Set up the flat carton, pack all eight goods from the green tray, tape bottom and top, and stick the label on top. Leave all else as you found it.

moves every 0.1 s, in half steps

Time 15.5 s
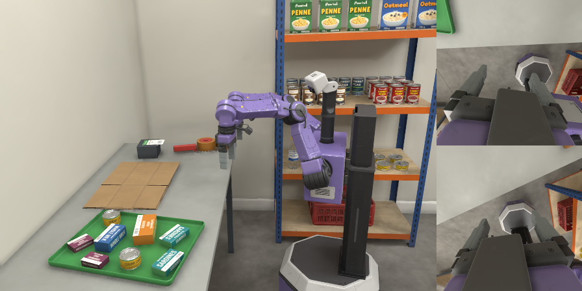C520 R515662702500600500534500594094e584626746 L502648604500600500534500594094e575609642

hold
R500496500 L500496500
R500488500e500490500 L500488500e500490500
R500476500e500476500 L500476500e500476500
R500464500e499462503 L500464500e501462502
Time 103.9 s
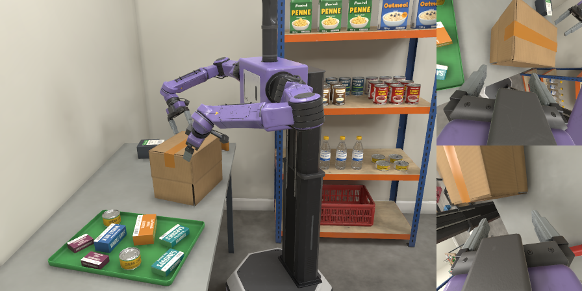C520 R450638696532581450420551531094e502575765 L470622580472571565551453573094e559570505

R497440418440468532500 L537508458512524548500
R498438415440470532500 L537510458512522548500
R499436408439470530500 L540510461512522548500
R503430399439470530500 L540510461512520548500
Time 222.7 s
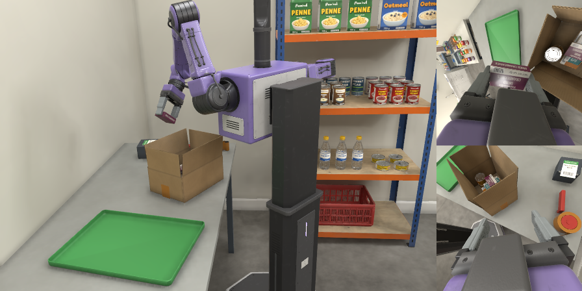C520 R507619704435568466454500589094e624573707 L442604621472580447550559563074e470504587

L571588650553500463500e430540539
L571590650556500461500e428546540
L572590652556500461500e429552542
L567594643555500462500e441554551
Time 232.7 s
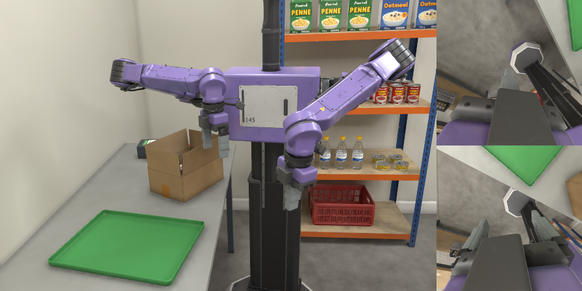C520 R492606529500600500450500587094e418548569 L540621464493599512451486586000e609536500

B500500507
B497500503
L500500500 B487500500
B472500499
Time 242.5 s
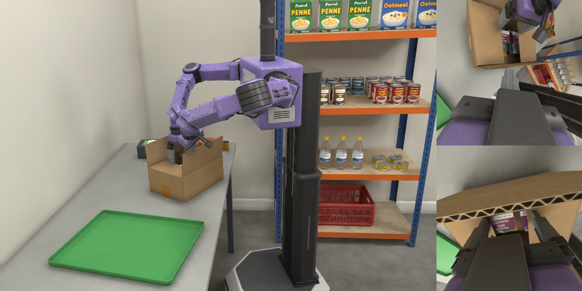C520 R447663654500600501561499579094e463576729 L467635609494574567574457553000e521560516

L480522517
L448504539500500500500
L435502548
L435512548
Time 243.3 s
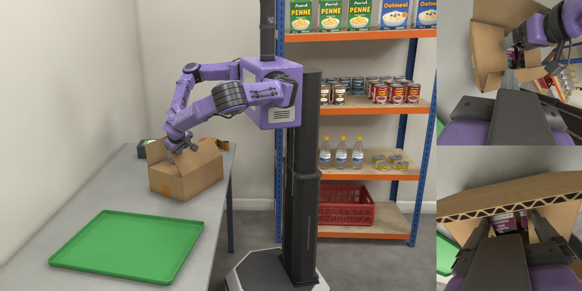C520 R447663654500600501561499579094e463576729 L450641622495574567574457552000e503562528

R501496502 L464564526
R505458513 L481570515
R509416529498500501460e521458548 L496572502
R504380537500500500460e526442558 L506566494
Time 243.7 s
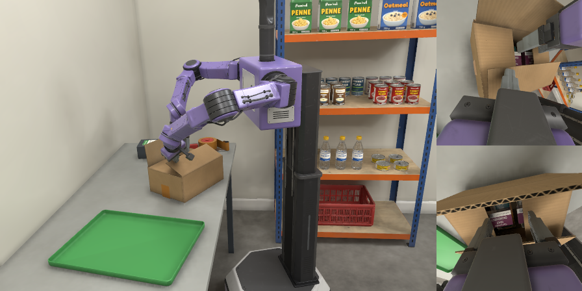C520 R448655656500600500561500579064e464573732 L446652625494573568574457552000e498569533

R494366535498500501460e529440550 L510558493
R467368524493500504460e530446548 L511540494
R443384517482500509460e534466552 L508526494496500497500
R411420507465502519460e539500561 L505520497483498489500
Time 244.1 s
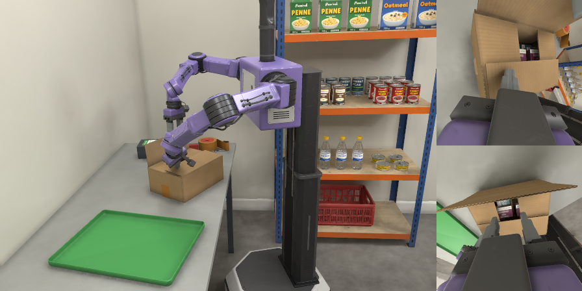C520 R444636660497600496561505579049e470564741 L446657625494573568574458552000e497573534

R389462500450502529460e543530563 L504524498465494478500e457446559
R376500498441504534482e543550561 L502524499453492471500
R381526497442502535500e537558548 L500524500450492470500e462456565
R415556498457502525500e524554528 L500524500456494473500e456456591
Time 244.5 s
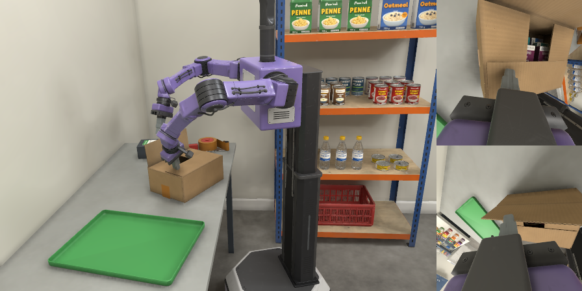C520 R422633660478590463558543570000e476570751 L446660625503588547565462566000e490564545

R458576493476500515500e509544509 L500524500464496478500
R505558479e499524498 L502524499476498485500
R533524469497500504500e498512496
R552504457
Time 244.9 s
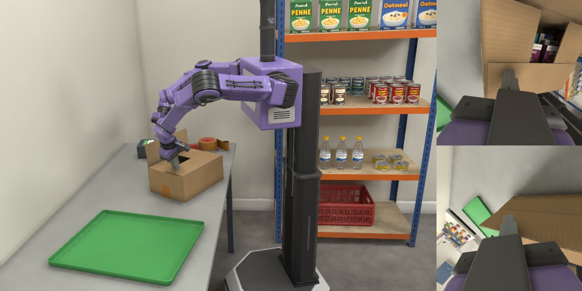C520 R423641657474586457555550567000e477576752 L446660625510593535561466571000e485559556

R559510453
R554528456
R547542461
R538552469
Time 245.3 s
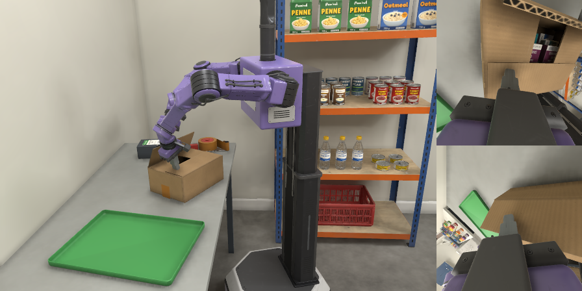C520 R431645650473586457555550566000e476577750 L446660625510593535561466571000e485559556

R532560474
R525562480
R521562484
R511560492
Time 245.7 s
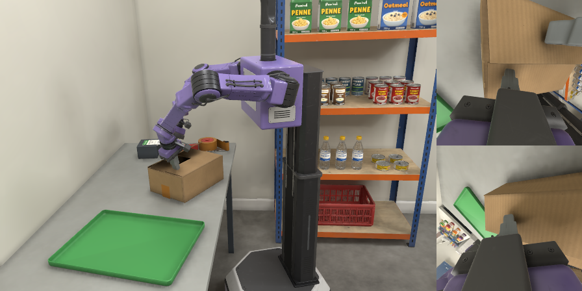C520 R436654646473586456555551566000e474580747 L446660625510593535561466571000e485559556

R504556498
R496540502
R496526505
hold
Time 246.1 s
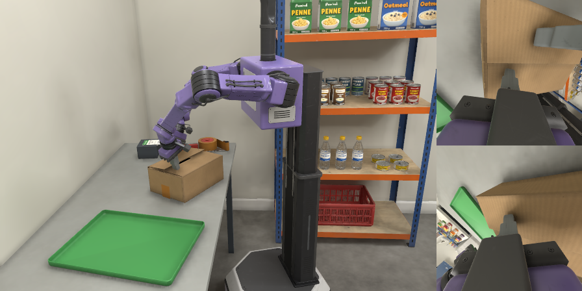C520 R437659646474586456555551566000e473583745 L446660625510593536561466571000e485559556

hold
hold
R484470513e505490509 L505504493
R475428520 L509488486
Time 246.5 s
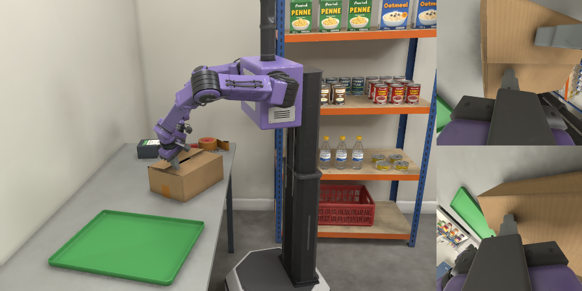C520 R436657646474586456555550566000e473583746 L446660625510593536561466571000e485559556

R468390533504500498500 L512472480
R472380546504498495500 L515460474
R486398580505494488500e547456554 L521454471
R495428618509488482500e565470567 L523456470
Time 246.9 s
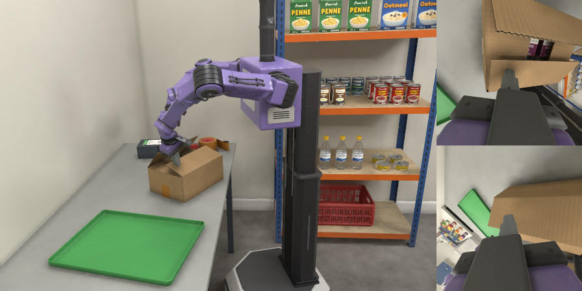C520 R432638656478588458556547568000e478574752 L449653622510593536561466571000e488554552

R502464653511484474500e576484571 L524460473
R505486667513478468540e573492561 L522460477
R512508668513472464540 L521454480499500498500
R516524663512466459536 L521448480
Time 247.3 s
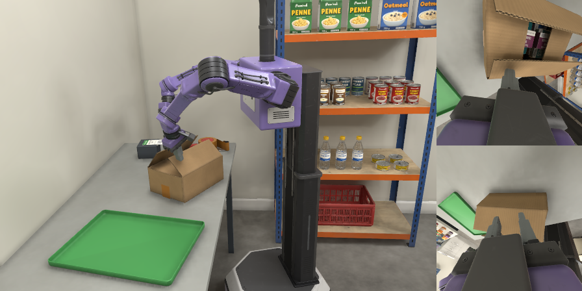C520 R433635680496592462555534576040e490572763 L452647618510593535561466571000e492548547

R522542661512460455500 L521444480501500497500
R525556659511456451500 L519444481
R527568658511454451500 L513440482503500496500
R528574655511452451500e468522478 L509438482503500494500e532484467
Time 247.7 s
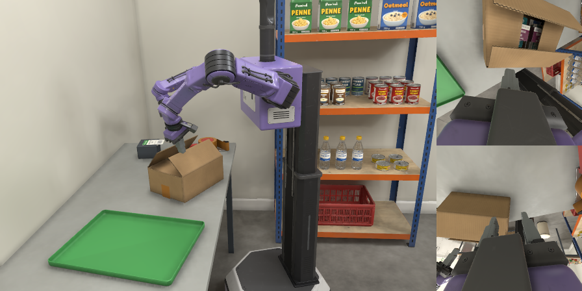C520 R438645710532590472538515591052e492573764 L455636614511593536561465571000e498542543

R531574653510452454500 L507434478507502492500e531490468
R536572653509452457500 L505436479507502492500e528492472
R538568654508454464500 L502448492503500496500e519486488
R543566654508456468500 L499464507496500502500e509480504
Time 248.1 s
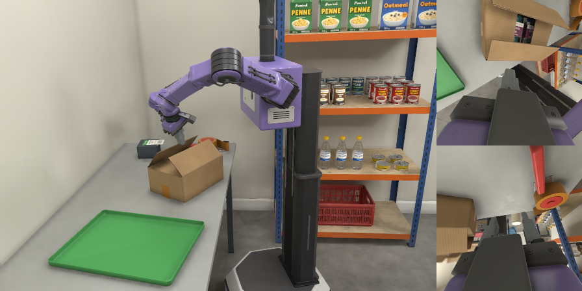C520 R443657736559580488514504599052e486578760 L456625612514591539560461570000e503540538

R544564651507458474500 L500474521492500506500
R543560640507462478500 L499480523493500508500
R531542601504472486500 L498486517
R518524560502482492500
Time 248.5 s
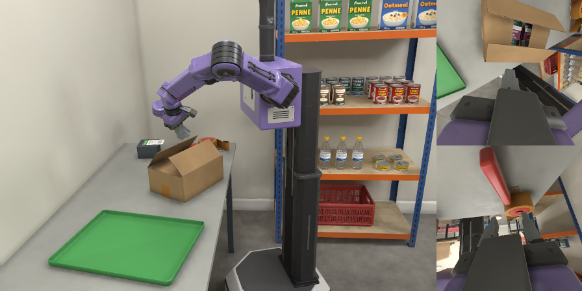C520 R450667757569573503495501600052e484583757 L456622615511593535561466571000e503536541

L500498500
L501500497500500500500
R501500502
hold
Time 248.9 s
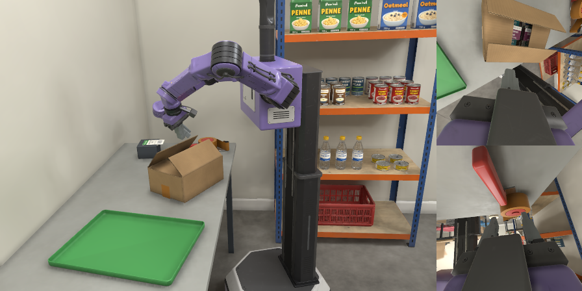C520 R451667759569572505492500600052e484583757 L455622615511593535561466571000e503536541

hold
hold
hold
R501498497 L502500499
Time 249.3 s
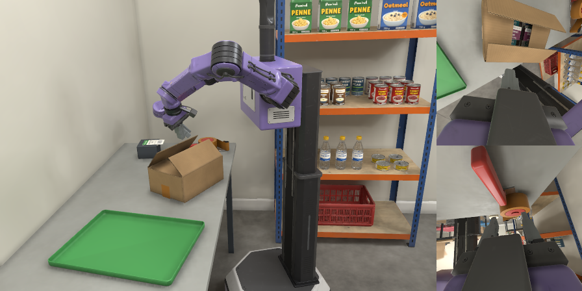C520 R451667759569572505492500600052e484583757 L455622615511593535561466571000e503536541

hold
hold
L500498500
hold
hold
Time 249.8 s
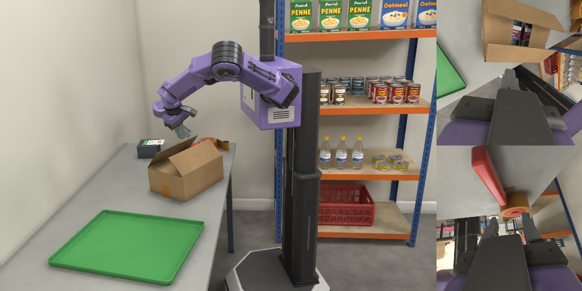C520 R451667759569572505492500600052e484583757 L456622615511593535561466571000e503535541

B500500504
B500500514
B500500524
B500500524
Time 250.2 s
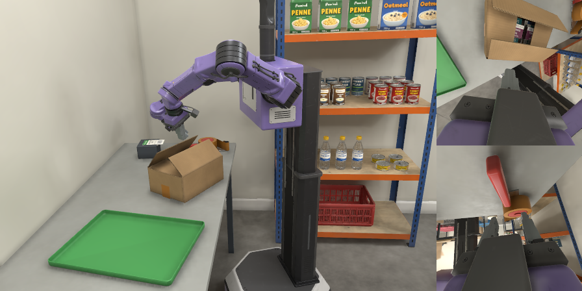C520 R447667756569572507489501599052e481583755 L457622612509593535559466573000e506535540

hold
hold
hold
R502502504500500500500
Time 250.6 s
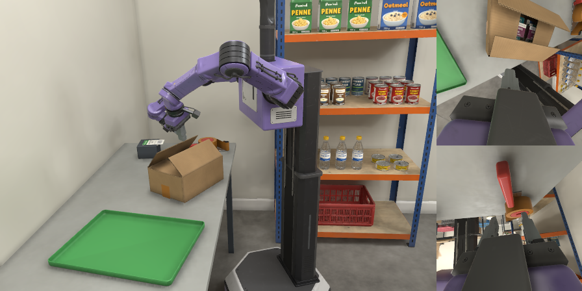C520 R445667753569572509487500599052e478583753 L457622610509593536557466575000e509535538

hold
hold
hold
hold
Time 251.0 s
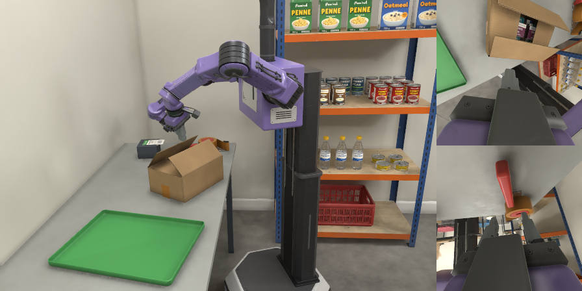C520 R445667753569572509487500599052e478583753 L457622609509593536557466575000e509535539

hold
R512520505
R523540510
R534556514
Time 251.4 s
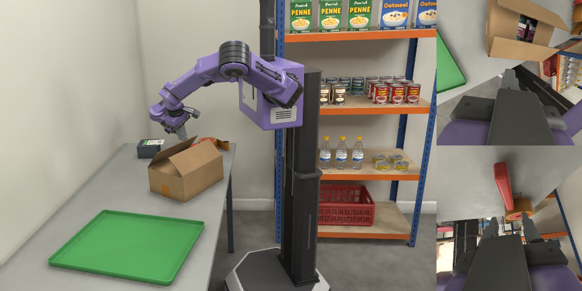C520 R447671754569572509487500599052e479584753 L457622610509593536557466575000e509535539

R534560514500502500500
R532562510
R529564507
R525560505
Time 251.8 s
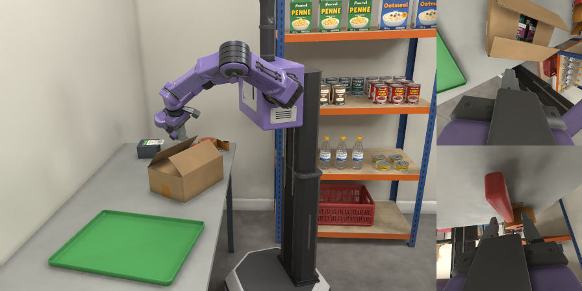C520 R453682755569572508488500599052e479588753 L457622610509593536557466575000e509535538

R520550503
R514538501
R510526502
hold
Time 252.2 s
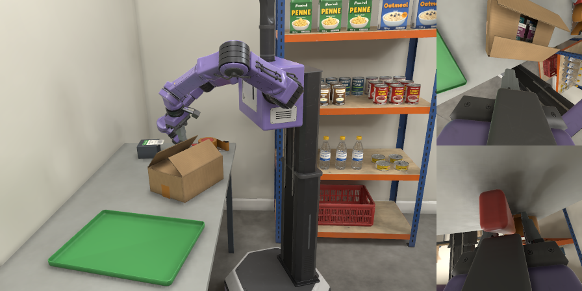C520 R455688756569572508488500599052e479591751 L457622610509593536557466575000e509535538

R503506501
hold
R502500499500500500460
R502500499500500500460
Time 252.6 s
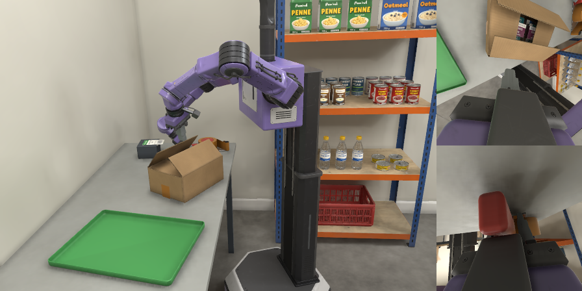C520 R455689756569572508488500599026e479591751 L457622610509593536557466575000e509535538

R502502499500500500466
hold
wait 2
R500462500e516482521 L518454517490500503540
R498422496498496501500 L537408532478500505540
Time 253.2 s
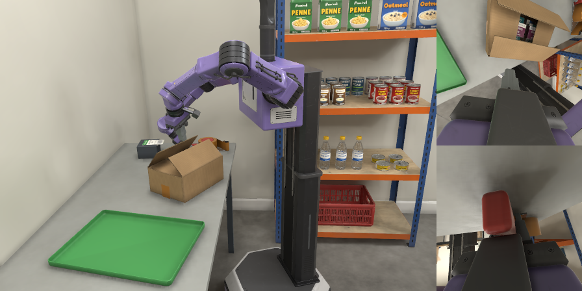C520 R456688756569572508488500599026e479591752 L458621610509593535557467575010e509535539

R490386485489488506500 L555368548470502507540
R485374472479476511500 L565362549465502507540
R475378452465462516500 L564362548467502506540e561410572
R465384437458452520500 L558362546467500506516e562422574
